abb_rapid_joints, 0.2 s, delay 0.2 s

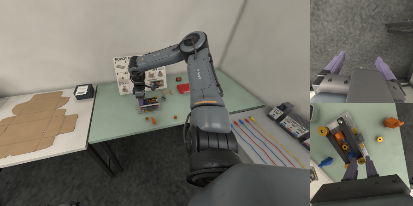R joints 0 116 -28 95 -61 23 90, 321 -655 892, 0 0 -100, -8 100 0, 27. L joints 27 -12 -37 83 18 -113 22, 488 -49 775, 0 0 -100, 0 -100 0, 94. Torso joints 310. Base. Head -84 44. Camera 169 -82 1447, 8 -72 -69, -99 -10 0
T_ROB_R: MoveAbsJ [0.3,115.7,-27.7,94.6,-61.0,23.3,89.7], vmax, fine, tool0;
T_ROB_R: g_MoveTo 26.5;
T_ROB_L: MoveAbsJ [27.4,-12.5,-37.1,83.4,18.0,-113.5,21.7], vmax, fine, tool0;
T_ROB_L: g_MoveTo 94.0;
Set_torso [309.7];
Set_base [0.0,0.0,0.0];
Set_head [-84.0,43.9];

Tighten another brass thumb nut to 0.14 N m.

T_ROB_R: MoveAbsJ [-6.3,122.6,-30.4,96.1,-49.5,28.6,42.7], vmax, fine, tool0;
T_ROB_L: MoveAbsJ [27.4,-12.5,-37.1,83.5,18.0,-113.7,21.7], vmax, fine, tool0;
Set_torso [308.4];
